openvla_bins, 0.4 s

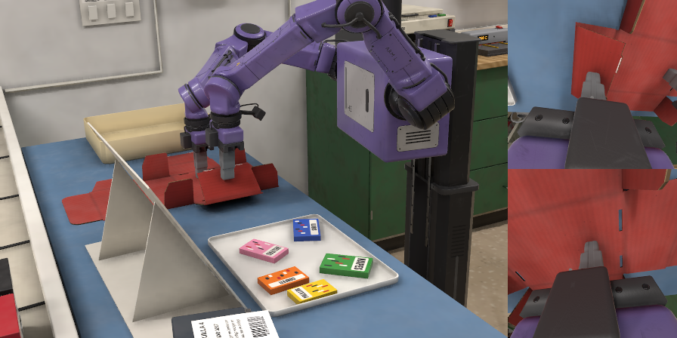R -138 10 1721, 4 94 34, -39 -30 87, 0. L -62 10 1520, 1 91 42, -38 -38 84, 0. Base. Camera 1481, -5 -94 -34

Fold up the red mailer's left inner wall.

125 105 125 128 128 128 0 121 86 125 119 200 154 0 128 128 128
